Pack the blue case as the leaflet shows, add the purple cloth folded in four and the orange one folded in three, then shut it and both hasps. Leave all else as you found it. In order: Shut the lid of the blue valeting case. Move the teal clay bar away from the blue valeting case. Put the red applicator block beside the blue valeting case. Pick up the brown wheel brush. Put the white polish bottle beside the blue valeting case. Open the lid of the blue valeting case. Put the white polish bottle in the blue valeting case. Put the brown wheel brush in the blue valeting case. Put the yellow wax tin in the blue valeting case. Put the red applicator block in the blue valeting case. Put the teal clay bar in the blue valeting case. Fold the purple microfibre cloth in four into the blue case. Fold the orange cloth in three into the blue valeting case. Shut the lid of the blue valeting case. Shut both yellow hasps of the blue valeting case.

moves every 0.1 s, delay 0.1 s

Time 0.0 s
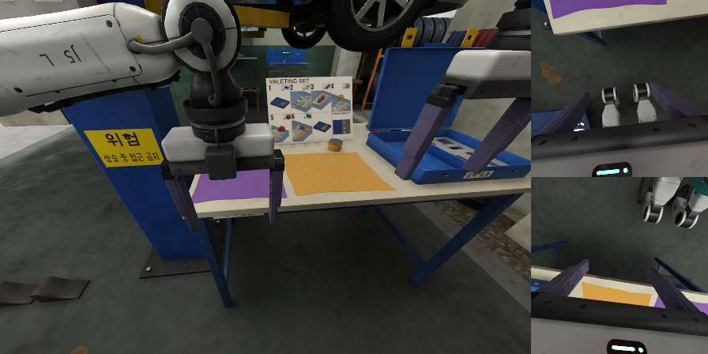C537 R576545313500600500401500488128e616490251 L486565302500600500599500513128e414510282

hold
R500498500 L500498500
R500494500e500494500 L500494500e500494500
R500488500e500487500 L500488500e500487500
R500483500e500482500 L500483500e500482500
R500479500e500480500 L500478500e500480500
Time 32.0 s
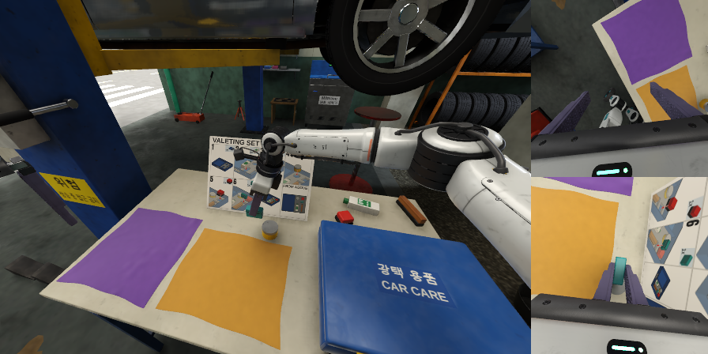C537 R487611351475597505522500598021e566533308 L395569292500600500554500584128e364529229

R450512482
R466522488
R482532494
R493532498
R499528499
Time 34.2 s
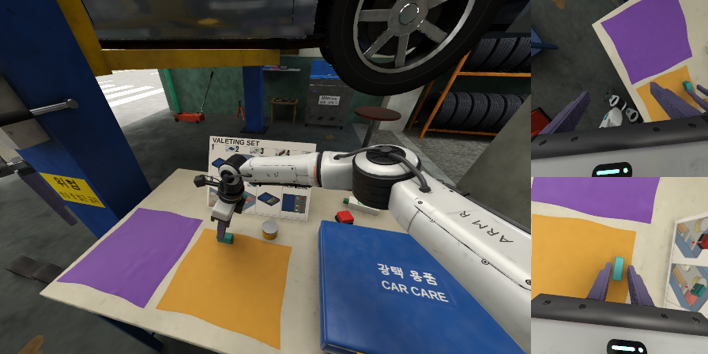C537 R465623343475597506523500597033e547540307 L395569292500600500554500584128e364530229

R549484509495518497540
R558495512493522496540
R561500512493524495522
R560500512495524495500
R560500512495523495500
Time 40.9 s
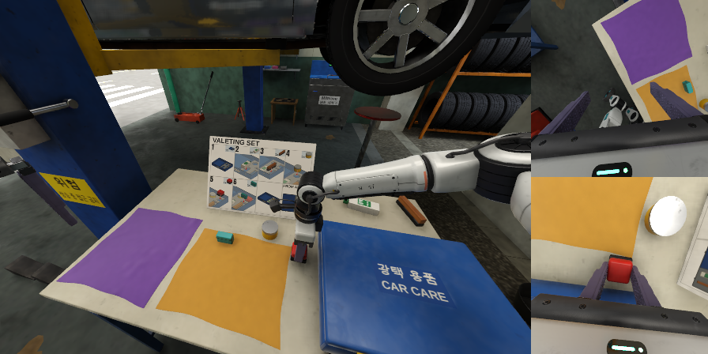C537 R527633329500600500522500598047e589535302 L395569292500600500554500584128e364530229

hold
R500496500
R500481500
R502465501500501500491
R511456504501503500500
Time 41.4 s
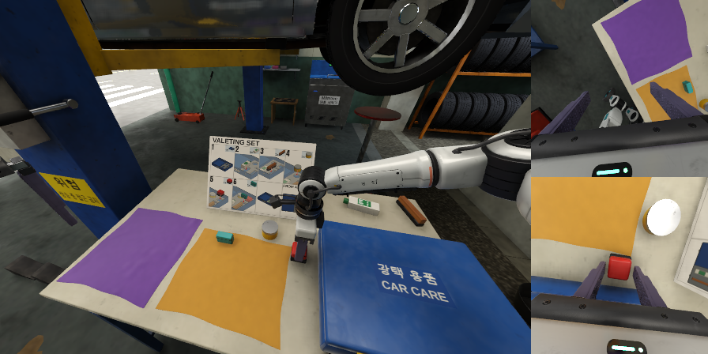C537 R527628329500600500522500598059e590533301 L395569292500600500554500584128e364530229

R522457508503507500500
R538467514506512500500
R551478520508517501500e539489472
R557485522509518502500
R558489523510518502500
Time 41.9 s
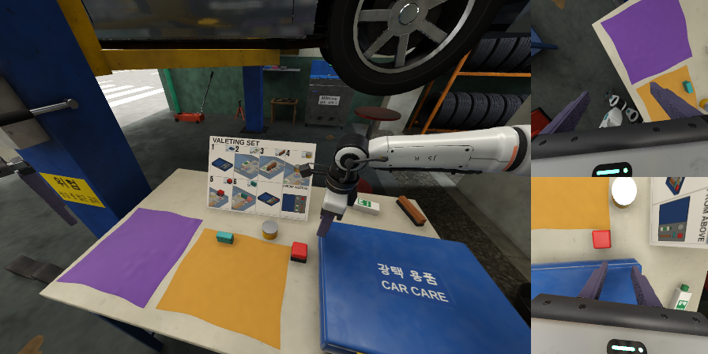C537 R546609337499599511543490590050e605524291 L395569292501600500554500584128e364530229

R558494523510519503500
R558498523509519503500
R559502523509518504500
R559504523510518505500e522513470
R558504523510518506500e518510472
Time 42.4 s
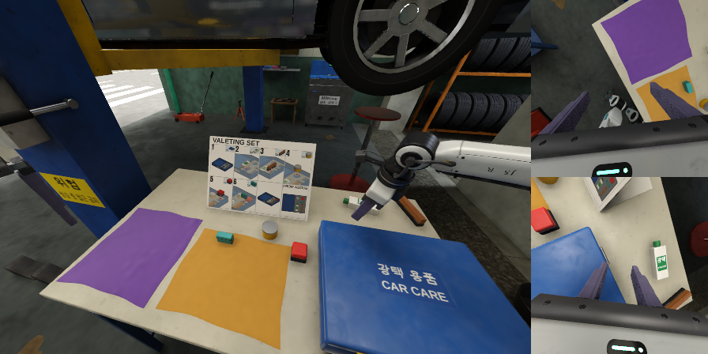C537 R579607349499596529572480566050e624529273 L395569292501600500554500584128e364530229

R558504523510518506500
R558504523510517506500
R558505523510517507500
R558504523510517509500
R558504523510516509500
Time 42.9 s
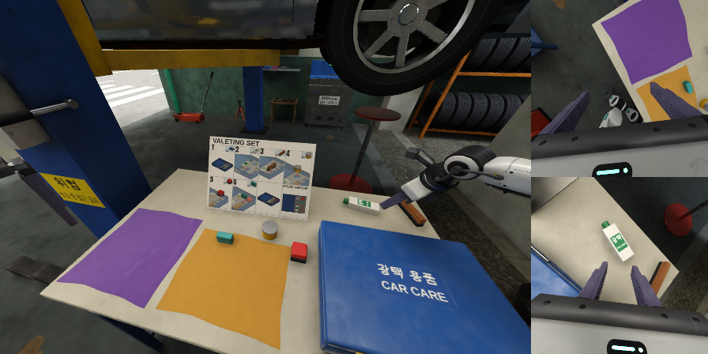C537 R612610362500588547592482534050e631536260 L395570292500600500554500584128e364530229

R558504523510516509500
R556503522510516510500
R551504520509514509500
R541506517508511508500
R524512511505506505500e496503511
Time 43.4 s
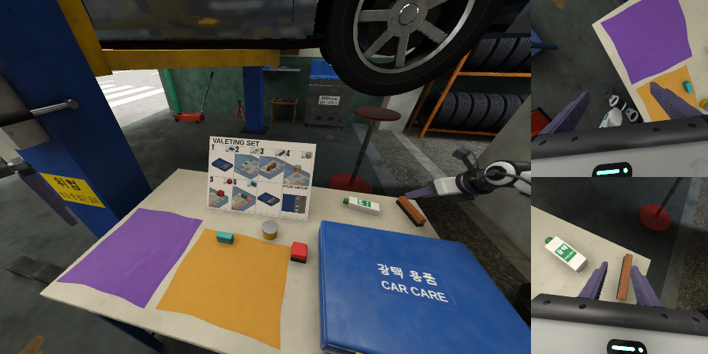C537 R643613373500579562600497504050e632539259 L395569292500600500554500584128e364530229

R511516505502503502500
R503510502501501500500
hold
R499500501
hold
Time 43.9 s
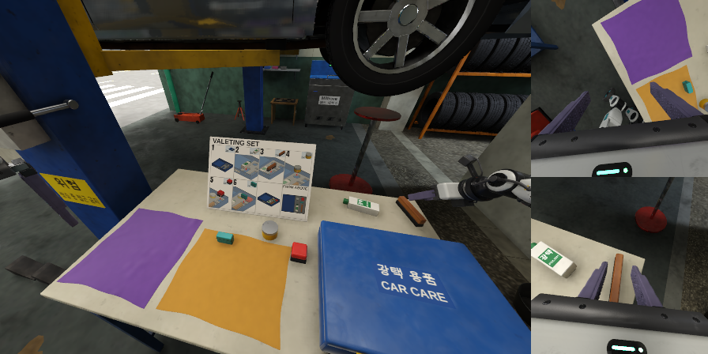C537 R648618375500577564600500500050e630541263 L395570292500600500554500584128e364530229

R499503500
R499513500
R499523500
R500526500
R501524499
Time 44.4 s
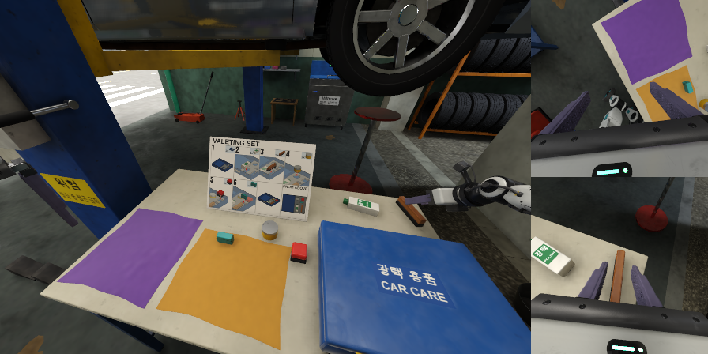C537 R647625375500577564600500500050e629543265 L395570292500600500554500584128e364530229

R500520499
R500515500
R500509500
hold
hold
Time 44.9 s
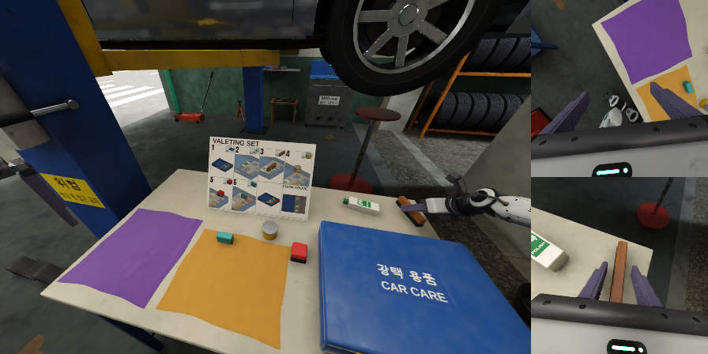C537 R648633375500577564600500500050e627547268 L395570292500600500554500584128e364530229

R500499500500500500460
R500500500500500500460
R500500500500500500460
hold
R500500500500500500464
hold
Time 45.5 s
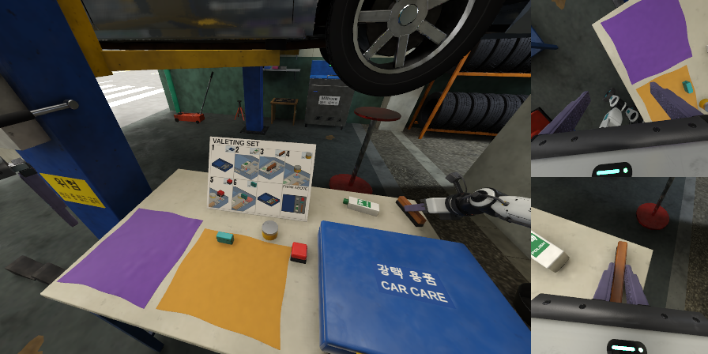C537 R648633375500577564600500500021e627547268 L395570292500600500554500584128e364530229

hold
R500491500
R500477500
R500468500
R500466499
R500470500
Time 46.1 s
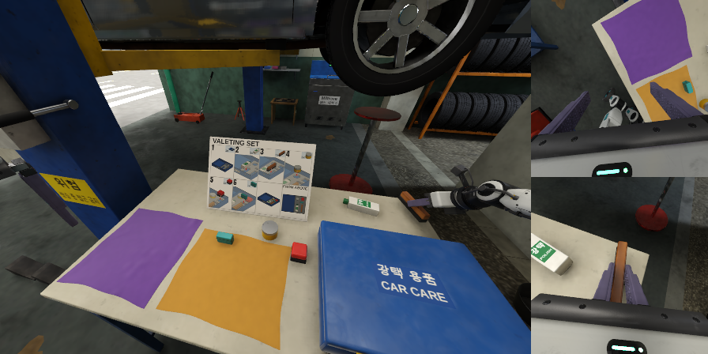C537 R648624375501577564600500500021e629543265 L395570292500600500554500584128e364530229

R500477500
R499486500
hold
hold
hold
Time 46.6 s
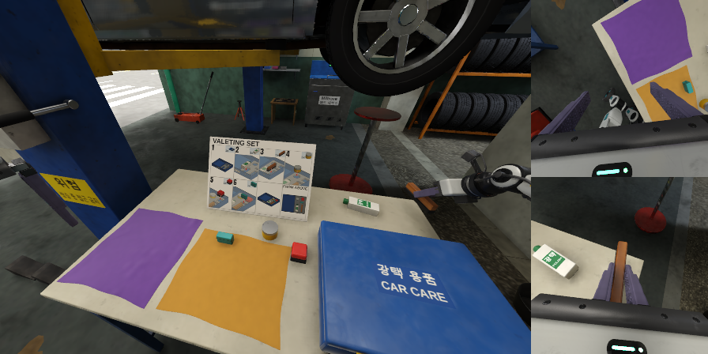C537 R647614375500577564600500500021e631540262 L395570292500600500554500584128e364530229

B500500497
B499500490
B499500480
R502500499 L501500500 B499500470
L501500501 B498500460
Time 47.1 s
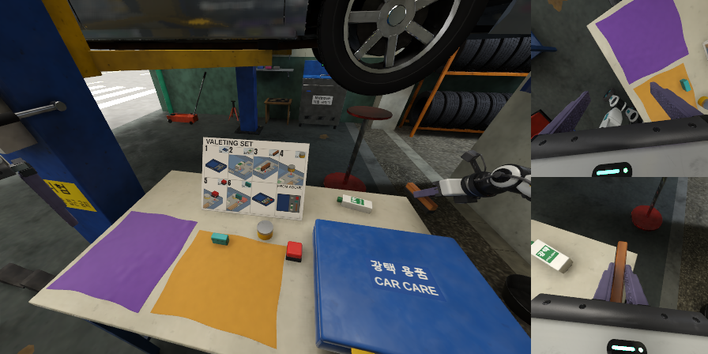C537 R648614375501577564600500500021e630540263 L395570292501600500554500584128e364530227

B497500452
B497500445
R501499499 B497500438
R501500499500501500500 B496500432
L501500500 B496500428
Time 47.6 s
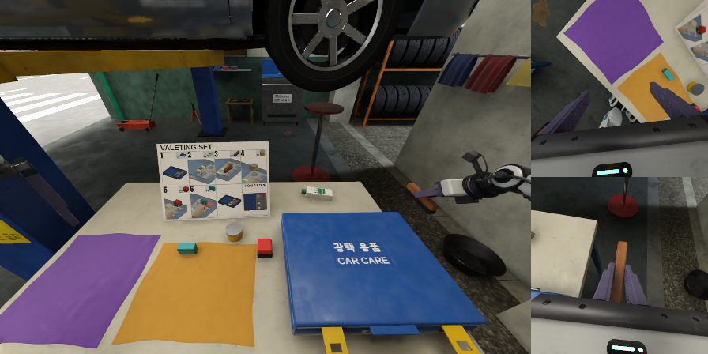C537 R648614374501577564600500499021e629540265 L395570292501600500554500584128e364530226

B496501425
L500500501 B496501423
B496500422
B496500423
B496500425
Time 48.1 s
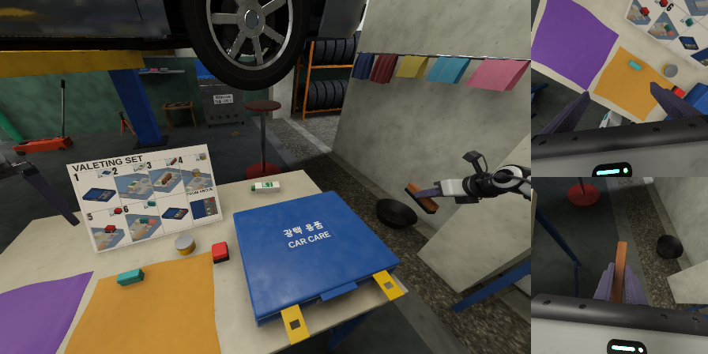C537 R648614374501577564600500499021e629540265 L396570292501600500554500584128e364530225

B496500428
B496500433
B497501439
L500500499 B497501446
R499499501 B498500453
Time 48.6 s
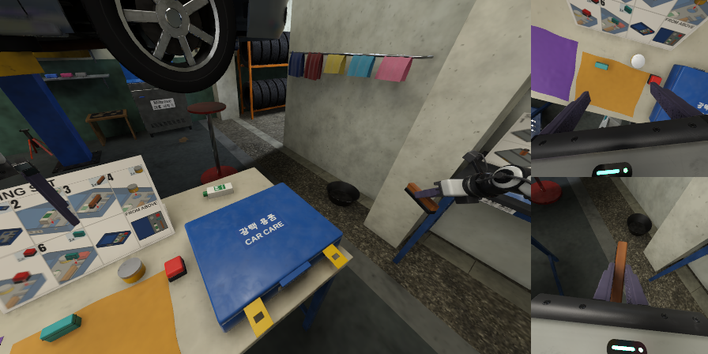C537 R648614374501577564600500499021e630540264 L395570292500600500554500584128e364530227

B498500461
R500500501 B498500471
R499500501 L499500500 B499500481
L498500499 B500500490
R499500501 B500500495
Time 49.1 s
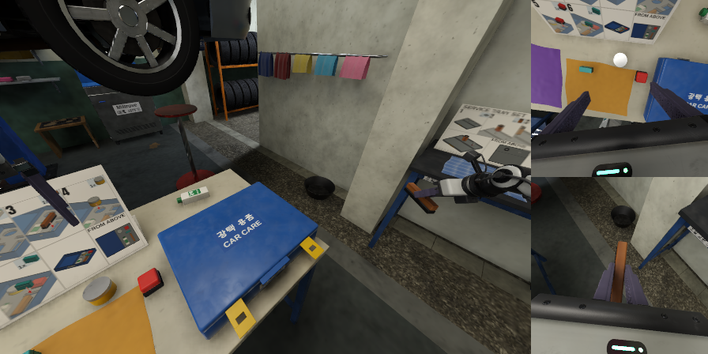C536 R648614375501576564600500499021e631540262 L395570292500600500554500584128e364530229

B500500491
B500500481
R501500499 B500500471
B500500462
R501500499 L501500500 B500500454
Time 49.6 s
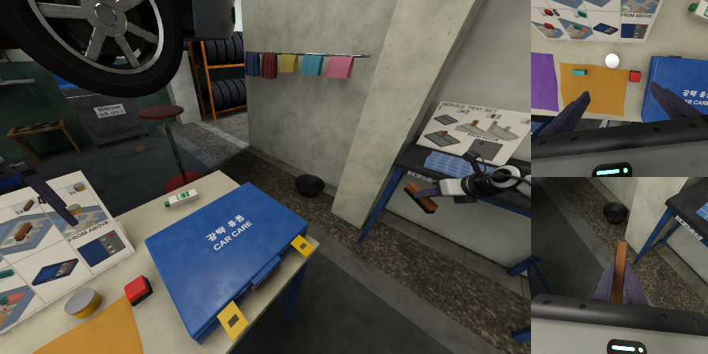C537 R648614375501577564600500499021e630540263 L395570292500600500554500584128e364530227

B500500446
B500500439
R501500499 B500500434
L500500501 B500500430
B500500426
